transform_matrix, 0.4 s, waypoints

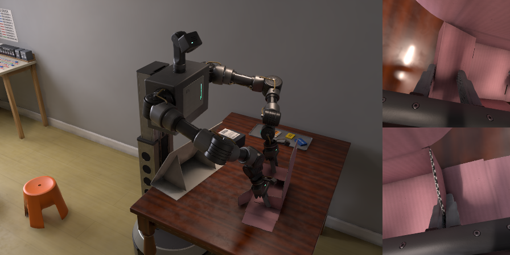R 620 -115 18, 46 3 -89, 8 -100 0, 3. L 579 96 80, 33 -9 -94, 6 -99 12, 40. Base. Camera 921 -1431 1184, -42 76 -50, 87 49 1
right matrix: 0.883 0.082 0.462 0.620 0.075 -0.997 0.035 -0.115 0.463 0.004 -0.886 0.018; gripper: 0.003
left matrix: 0.941 0.059 0.333 0.579 0.094 -0.991 -0.090 0.096 0.325 0.116 -0.939 0.080; gripper: 0.040
base: 0.000 0.000 0.000

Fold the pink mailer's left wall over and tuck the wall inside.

right matrix: 0.885 0.087 0.457 0.619 0.078 -0.996 0.038 -0.116 0.458 0.001 -0.889 0.014; gripper: 0.004
left matrix: 0.941 0.059 0.333 0.580 0.085 -0.994 -0.063 0.094 0.328 0.088 -0.941 0.074; gripper: 0.048
